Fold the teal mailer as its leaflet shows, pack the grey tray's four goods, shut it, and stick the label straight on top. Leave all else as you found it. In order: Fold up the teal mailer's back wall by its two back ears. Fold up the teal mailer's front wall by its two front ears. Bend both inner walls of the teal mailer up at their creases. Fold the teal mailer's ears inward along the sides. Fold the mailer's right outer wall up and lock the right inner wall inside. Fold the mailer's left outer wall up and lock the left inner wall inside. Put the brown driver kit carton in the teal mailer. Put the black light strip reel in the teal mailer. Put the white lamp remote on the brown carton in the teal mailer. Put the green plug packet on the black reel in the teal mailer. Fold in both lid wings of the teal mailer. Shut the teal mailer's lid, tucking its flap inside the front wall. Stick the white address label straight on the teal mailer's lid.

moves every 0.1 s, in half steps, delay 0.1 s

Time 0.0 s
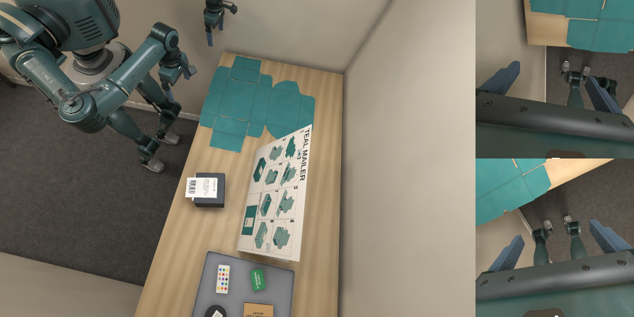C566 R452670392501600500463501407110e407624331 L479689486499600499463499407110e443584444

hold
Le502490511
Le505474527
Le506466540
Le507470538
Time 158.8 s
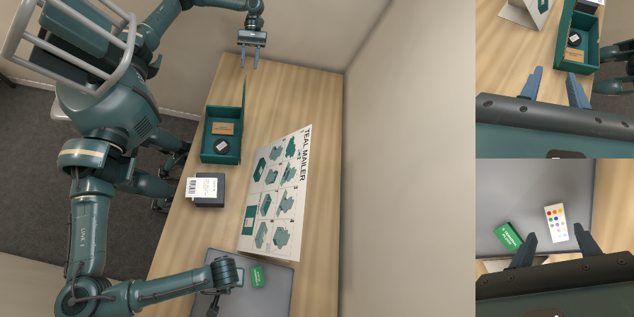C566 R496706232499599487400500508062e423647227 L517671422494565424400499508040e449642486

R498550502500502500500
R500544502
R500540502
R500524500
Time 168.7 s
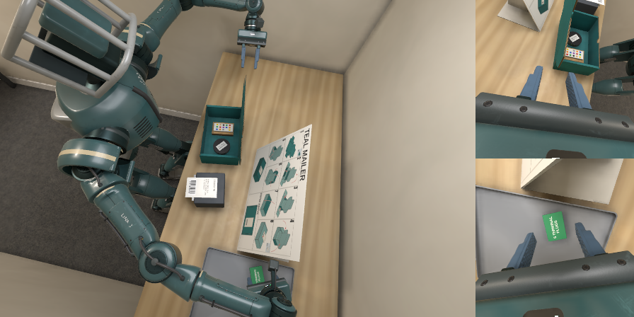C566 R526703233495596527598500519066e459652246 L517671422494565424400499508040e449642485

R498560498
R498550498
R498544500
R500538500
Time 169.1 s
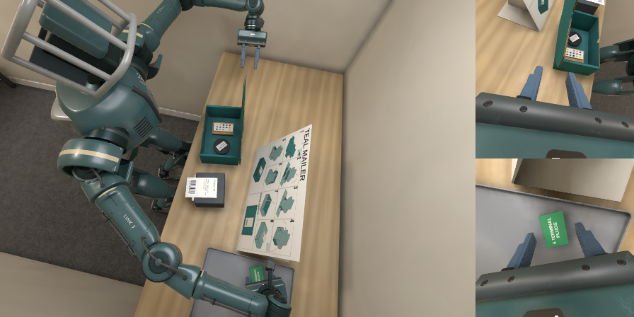C566 R526714232495596527598500518066e459657246 L517671422494565424400499508040e449642485

R502524500
hold
hold
R500498500500500500475
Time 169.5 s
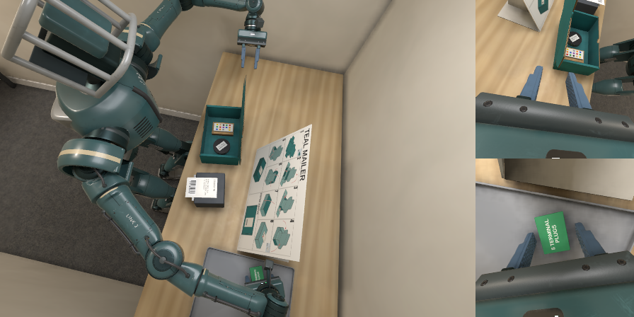C566 R526720232495596527598500518066e460660247 L517671422494565424400499508040e449642485

hold
hold
hold
hold
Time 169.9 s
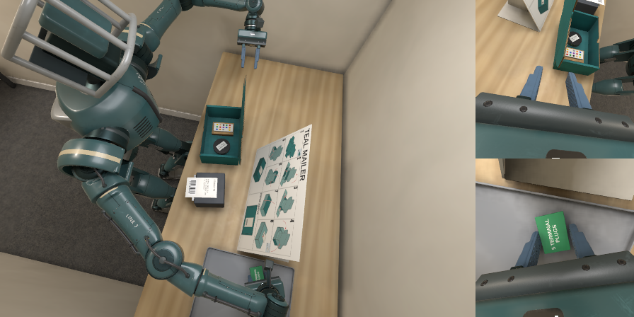C566 R526720232495596527598500518044e460660247 L517671422494565424400499508040e449642485

hold
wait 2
R494460499500502502500e488474489
R486424499499506504500e474458477
R453422503502518509500e441462450
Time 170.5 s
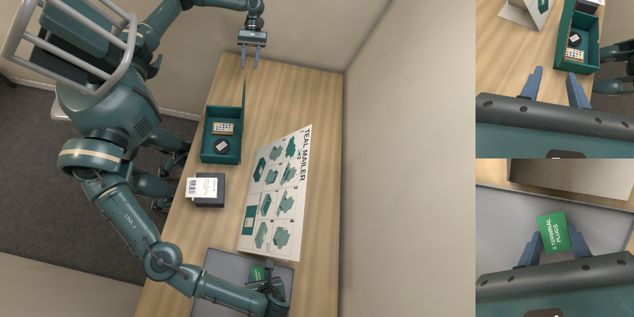C566 R526714232495596527599501517043e459658246 L517671421494565424400499508040e449642486

R421446509506530513500e409480435
R405456526507538518500e394486436
R406456553505544517500e396486451
R419462580503546517500
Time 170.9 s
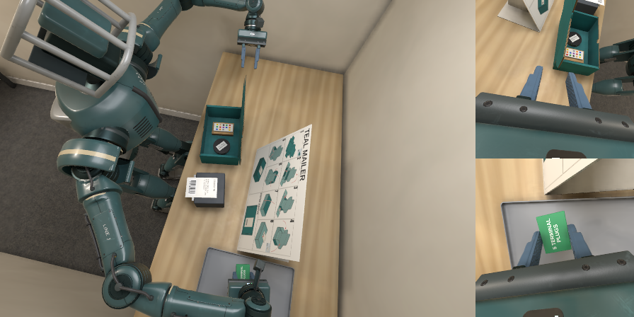C566 R509702236492595531599510494043e442652234 L517671421494565424400499508040e449642485

R434470599501546516500
R449476612497544514500
R460482620496544511500
R471486625496542509500
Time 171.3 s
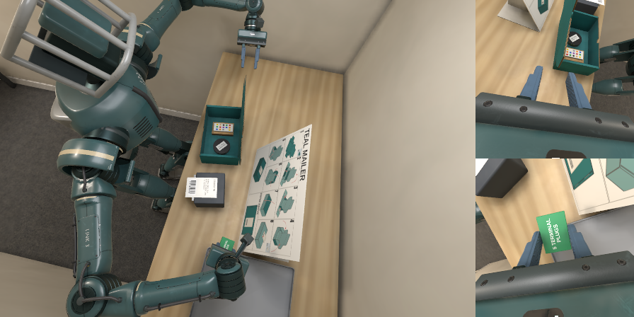C566 R495696261494595531589519458043e425650228 L517671422494565424400499508040e449642486

R479490626496540507500
R485494629495538505500e529488510
R489496628493536503500
R493498627494536501500
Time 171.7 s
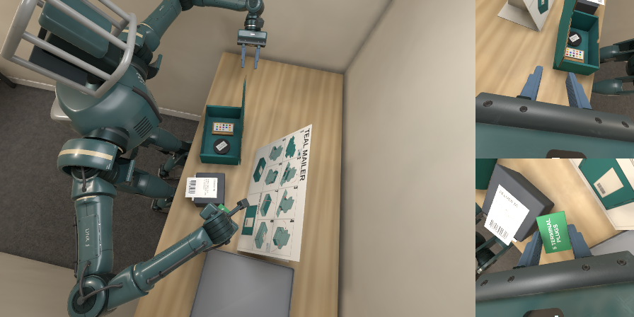C566 R491694284498596528575520437043e427649228 L517671421494565424400499508040e449642486

R498500626494536501500
R499500628494538501500
R499502626492538498500e597474556
R501502627491540496500e604468572
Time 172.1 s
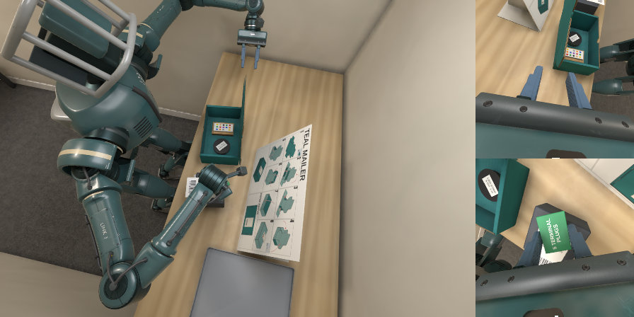C566 R491694311505597523555516418043e443647235 L517671421494565425400499508040e449642485

R504502623491542494500
R504504623491544492500
R502506623492546490500
R503504621491550486500
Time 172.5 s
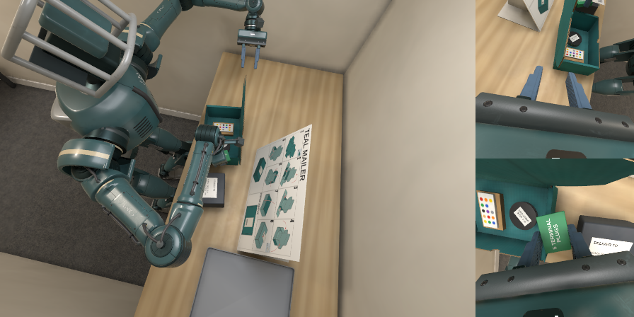C566 R491696340517598510524506403043e471639261 L517671421494565425400499508040e449642485

R501504616489554484500e568466652
R499502586493542486500e540470618
R498502540e515488556
hold
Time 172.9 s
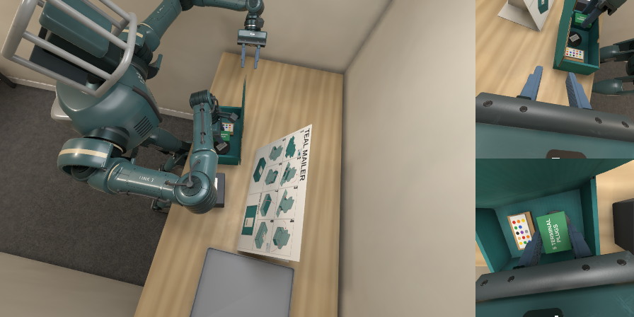C566 R491696358527596498496499400043e480634283 L517671422494565424400499508040e449642485

hold
hold
hold
hold
hold
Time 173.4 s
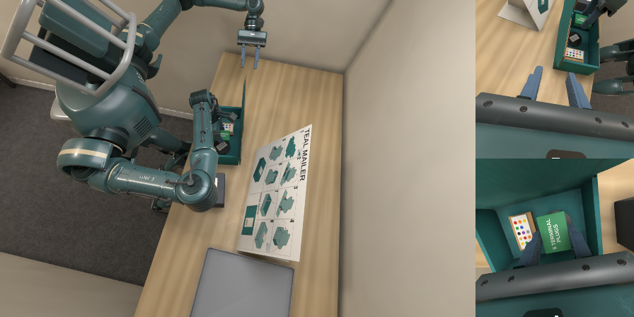C566 R491696358527596499496500400043e480634284 L517671422494565424400499508040e449642486

hold
R498534500
R498568500
R500580500
R500572500
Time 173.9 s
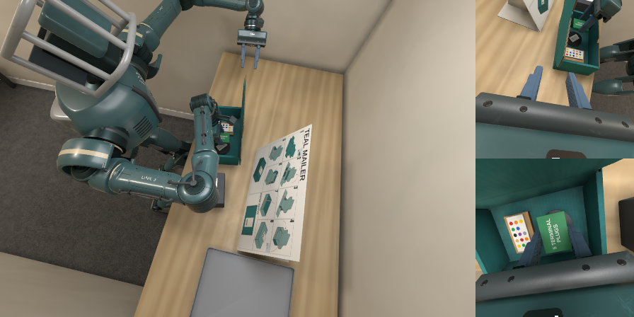C566 R491705358527596499496500400043e482641285 L517671422494565424400499508040e449642486

R498556500
R498538500500500498510
R500518500
R500506500500500500500
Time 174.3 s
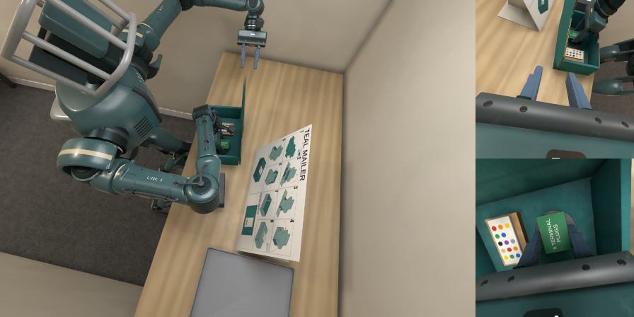C566 R491716358527596499496500400046e482645286 L517671422494565424400499508040e449642486

hold
hold
hold
R500456500e496472499
R500414500e491446492
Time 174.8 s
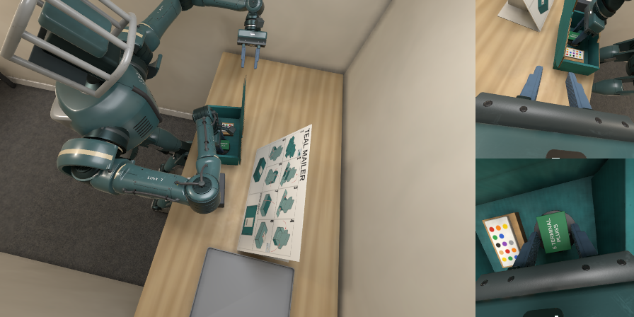C566 R491716358527596499496500400053e482646286 L517671422494565424400499508040e449642486

R500398498e488440489
R498404491500500500487
R491412472
R481422451
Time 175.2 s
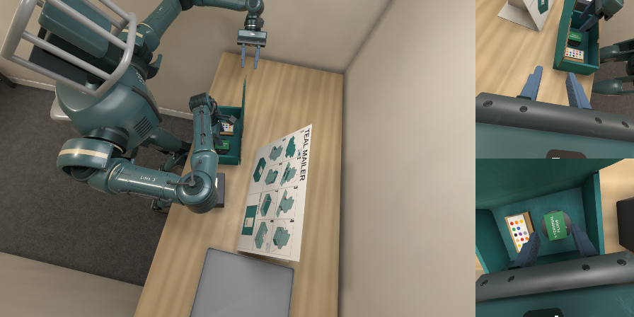C566 R491697357528596499496500400050e480635283 L517671422494565424400499508040e449642486

R476430436
R476438434
R484464458
hold
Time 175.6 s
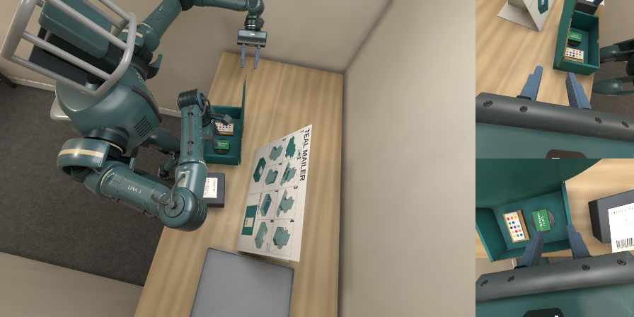C566 R486682345528596499496500400040e473628270 L517671421494565424400499508040e449642486

R500500500
hold
L500498500
R500490500e498486500 L500490500e500490500
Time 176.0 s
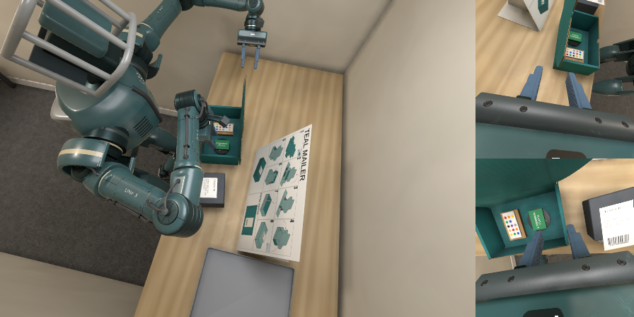C566 R485680343528596499496500400040e472627269 L517671422494565424400499508040e449642486

R500474500e498468500 L500474500e500474500
R500460500e498456500 L500458500e500460500
R500454500e500456500 L500454500e500456500
R500456500e500458500 L500458500e500458500
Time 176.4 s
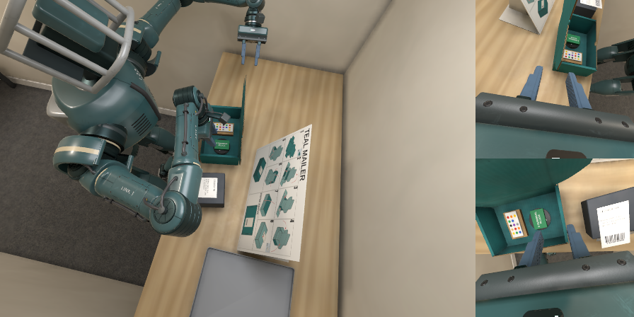C566 R485675343528596499496500400040e472622269 L517666422494565424400499508040e449637485

R500468500e500466500 L500470500e500466500
Re500482500 L500486500e500482500
hold
hold
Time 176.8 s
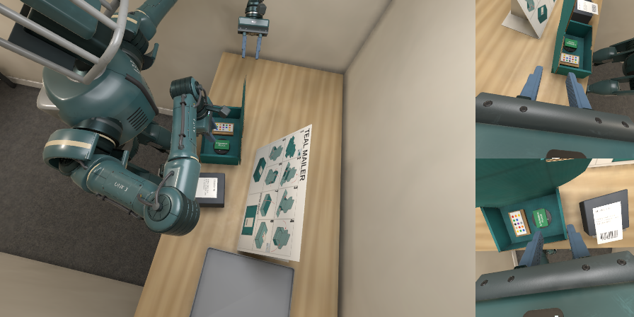C566 R485668343528596499496500400040e472615269 L517659422494565424400499508040e449630485

hold
hold
B496500498
B485500493
B469499486
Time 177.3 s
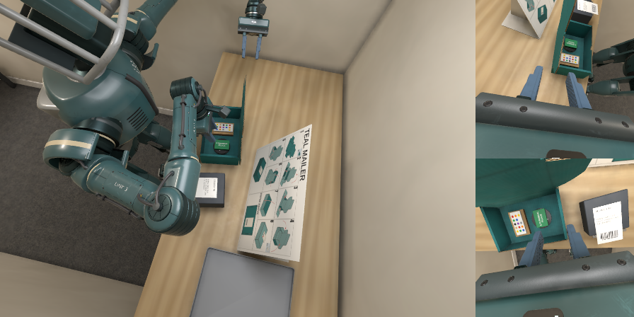C566 R485668343527596499496500400040e471615268 L517659421493565424400499508040e449630485

B455499479
B446499475
B444499474
B447499476
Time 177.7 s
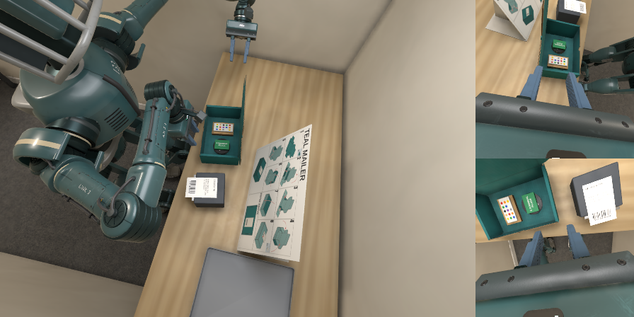C566 R467668339527596497490500400040e449615265 L503659415489565425401499514040e439630483

B457499480
B471500486
B487500493
hold
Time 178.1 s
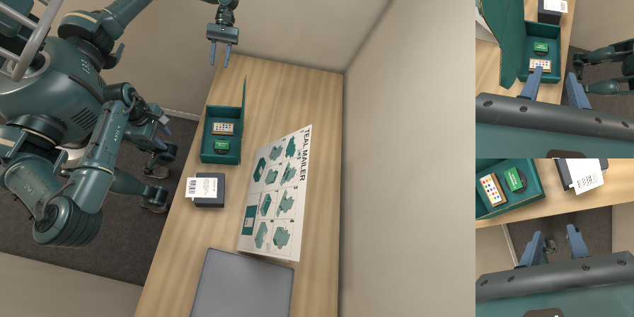C566 R446668335528596496484500401040e424615263 L486659410485565426402500519040e427630481

hold
hold
hold
hold
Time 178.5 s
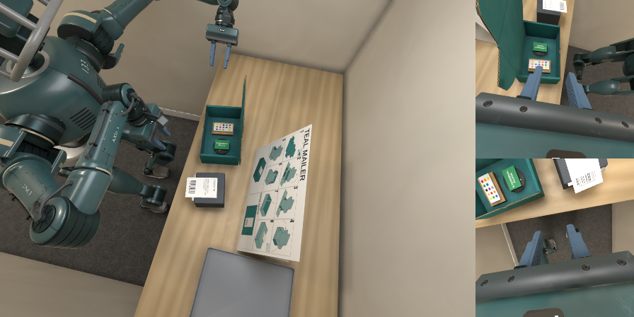C566 R446668335527596496484500401040e423615263 L486659409485565426402499520040e427630481

hold
R548502483505482497500 L515508505500498500500
R594504466512462492500 L530514512500494500500
R614506457516454491500 L538518514500494500500
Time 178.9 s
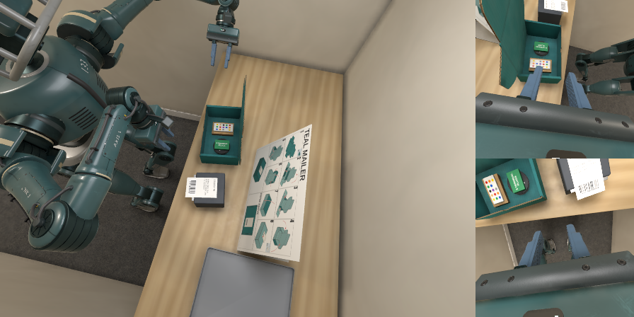C566 R452668333529596500493502400040e422616261 L488660410486565426402499518040e427631481

R614506459517450487500e472548454 L538518514500494500500
R609506463517446485500e475542462 L536518515500494500500
R603506463518444483500e483548472 L536518513500494498500
R594506466516446481500e493548484 L538518514500494498500
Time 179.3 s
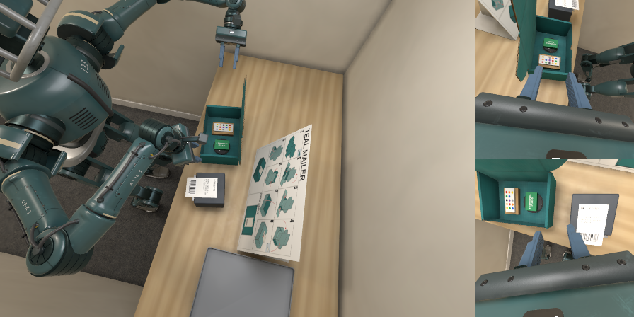C566 R476669325532592524531514406040e417627251 L496664413489565425401499514040e431632478

R587506470516446481500e503544496 L538518516502494500500
R576504474516444481500e507540504 L536518515502494500500
R568504477516444479500 L536518513500494500500
R559504479516446479500 L538518514500494500500
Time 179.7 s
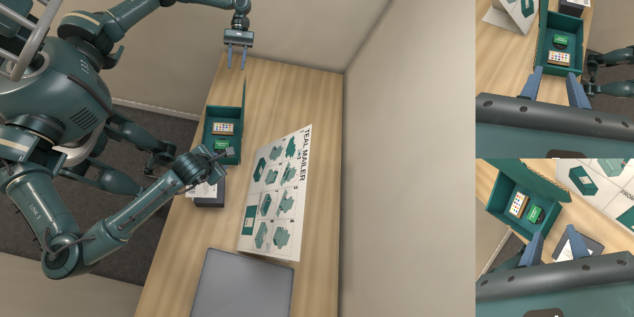C566 R493670319529583547567517428040e417637249 L504668416492566425400499510040e435632475

R552502484514446478500 L536518513500494498500
R546502485514444478500 L526520503500494498500
R537502487515444476500 L514520493
R531504488513446476500 L509520485
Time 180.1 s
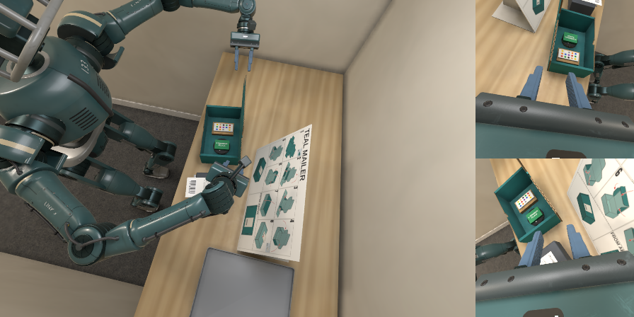C566 R504671315517573566592512463040e423644256 L511672418496566425400500506040e439634471

R526506493510450480500 L507518485500498500500
R517520516507464485500 L507518485
R509532534506480491500 L506518489
R503526525 L504512493
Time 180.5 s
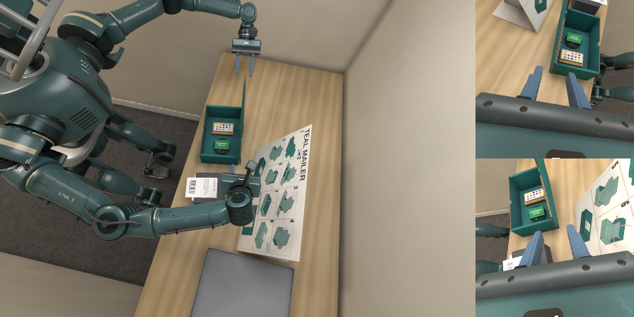C566 R509675318503565576600501495040e432647271 L512677415496566425400500505040e441636469

R502510509 L503504496
hold
hold
hold
hold
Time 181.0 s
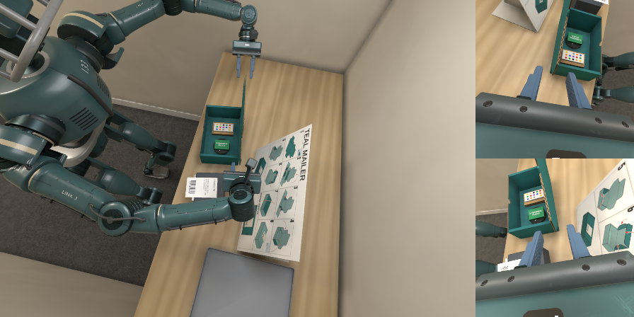C566 R509676319503565576600501495040e433648271 L513677414496566425400500505040e441636469

R499514516500500498480 L497514483500500500480
R499530535 L496530467
R500536541e502514509 L496536458
R501532537 L499532463
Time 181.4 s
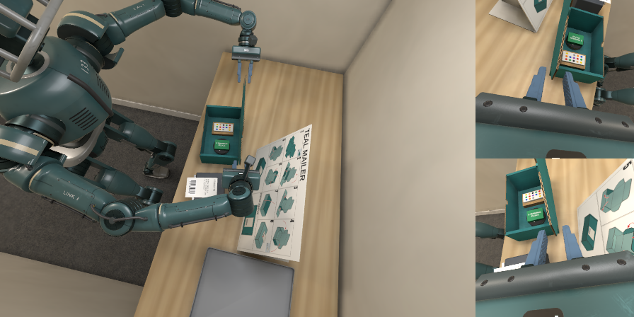C566 R509680323504565576600500495022e432650272 L512681410496566425400500505025e441638468

R502518521 L498520479
L499506494
hold
R498498500498500500480 L500498500500500500480
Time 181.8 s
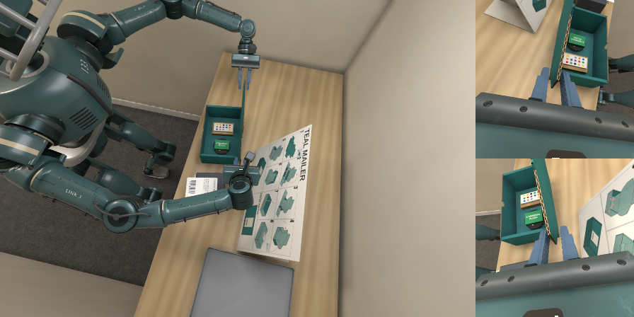C566 R509683327504565576600500495020e433652273 L512685406496566425400500505020e442639467

hold
R500500500500500500500
hold
hold
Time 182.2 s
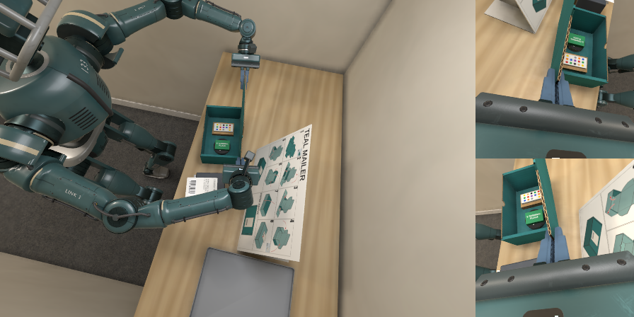C566 R509683327504566575600500496002e433652273 L512684406496566425400500505003e442639467

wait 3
R502502500
hold
hold
R493502503500518498500 L492502498500484498500
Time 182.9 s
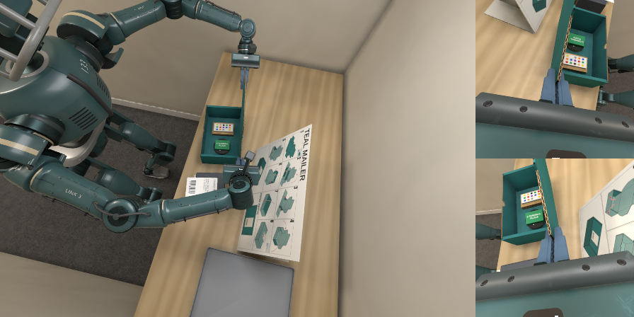C566 R509683327503566575600500496002e433651274 L512684406496566425400500505002e442639467

R485502503501534496500 L482502498499466496500
R476502506501540494500 L476502497499458494500
R476504507501548496500 L474504495499452496500
R474504509500554498500e448490433 L475504493498448498500
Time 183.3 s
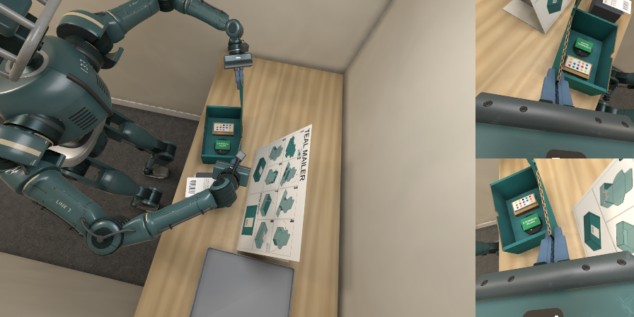C566 R506683328524565572596496472002e425655261 L508684406517565426402503480002e433638476

R477502512502546498500e461482451 L477504491498454500500
R484502509502534500500e479480473 L485504493498466500500
R488502508502530502500 L489504494500470502500
R488502508502530502500 L489504494500470502500
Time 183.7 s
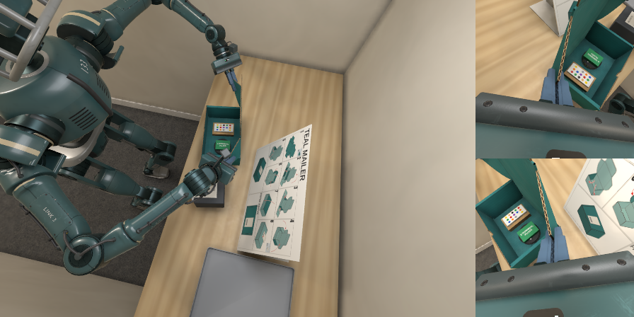C566 R502684329547563562582495443002e417652250 L504684404541563434413504451002e423636484

R490502510502528502500 L489504494500470502500
R492502511502528502500 L491504492500472502500
R492502511502530502500 L492504490500472502500
R492502511502530502500 L492504490500472502500
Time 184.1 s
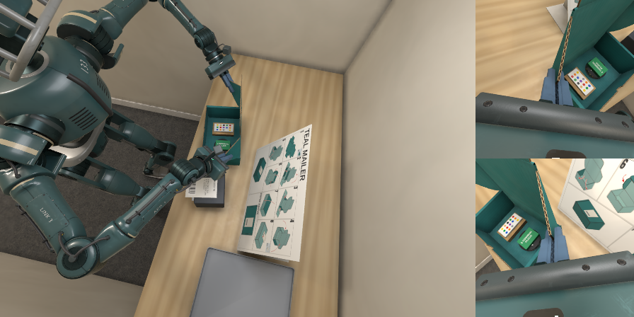C566 R499684331559562551568496426002e415650248 L502685403554563444426504433002e420634485

R493502513502528502500 L492504490500470502500e509494494
R495502513502528502500 L494504489500470502500
R495502513502530502500e518506520 L494504489500470502500
R495502513502532502500 L494504487500470502500
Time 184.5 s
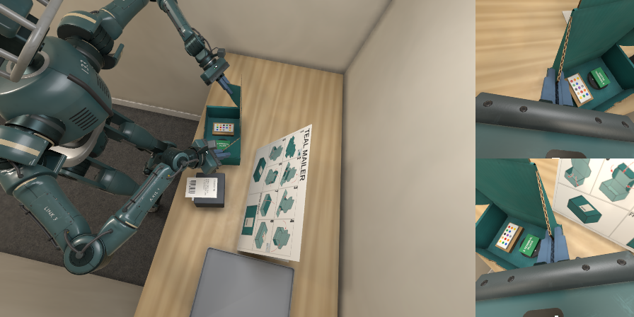C566 R498684333569562537550497413002e417652250 L500685401565562457443503418002e422634485

R495502517502540502500 L493504482498460502500
R494502521502552502500 L492504478498448502500
R495502526502558502500 L495502475496442499500
R497504524502556498500 L495504475496444497500
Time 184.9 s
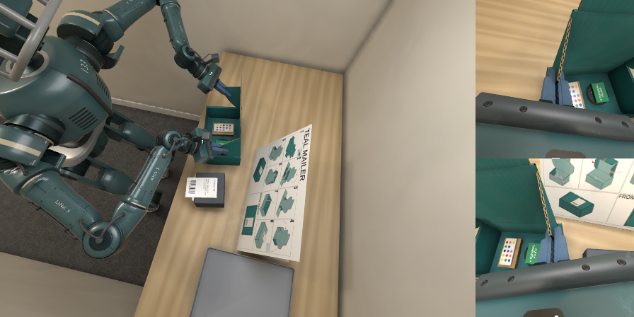C566 R496684337578561513518499402002e423655258 L498685397576562480473501404002e430634479

R492510519503544486500e532520563 L490510480495456485500e564510433
R483518513502528472500e513528539 L482518488496472471500e545526450
R474526507500512457500e495540515 L476528495496488456500e524548470
R471534502496500448500e484546499 L475536501498500447500e514564478
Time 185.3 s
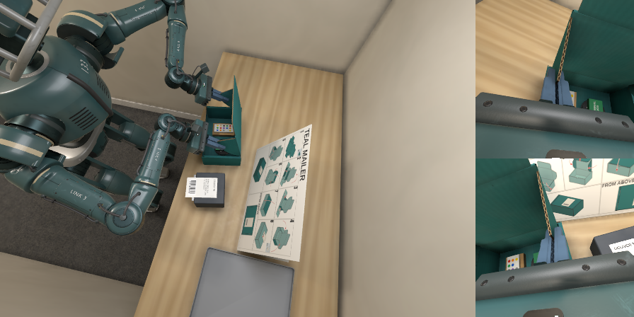C566 R494686341587548491489502401002e430660272 L495687393588548501501499400002e444637466

R474538499493494444500e478550496 L477540504499506443500
R478538500492492447500e480544500 L479540504500506447500e501584486
R488524500494494468500 L485528503501504465500e493564493
R496508501496498489500
